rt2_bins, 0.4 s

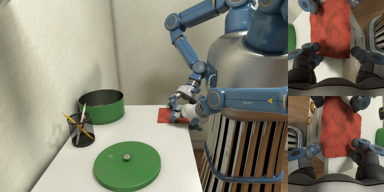R 299 5 4, 45 59 -67, 83 0 56, 62, tips 0 -43 113, 15 41 114, -15 41 114. L 298 119 4, 48 -53 -70, -83 0 -56, 62, tips 0 44 113, 15 -41 114, -15 -41 114. Camera 386 840 424, 9 -92 -39, -100 -8 -4

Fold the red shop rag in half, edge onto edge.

0 130 129 139 128 142 128 143 128 133 125 128 123 125 128 123 125 130 127 138 127 143 128 141 128 123 125 128 133 125 128 133 125
